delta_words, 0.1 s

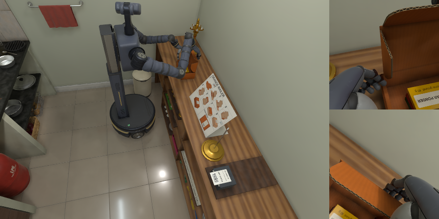R 324 984 1349, -14 99 -2, 97 14 18, 80, tips 15 -1 124, 21 94 126, 4 95 125, -12 95 121, -27 96 107. L 260 1103 1477, 12 84 -52, -97 -2 -25, 71, tips 17 -3 124, 21 -90 126, 4 -90 125, -13 -90 122, -27 -91 108. Base. Camera 1186, 6 80 60, 100 -7 0

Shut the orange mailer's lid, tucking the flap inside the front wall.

R left 25 near 5 tipleft 2 close 1t500500500i500500500m500500500r500500500l500500500 L left 1 down 12 tipaway 1 tipright 1 close 2t489498499i500500500m500500500r500501500l500500500 B500500500
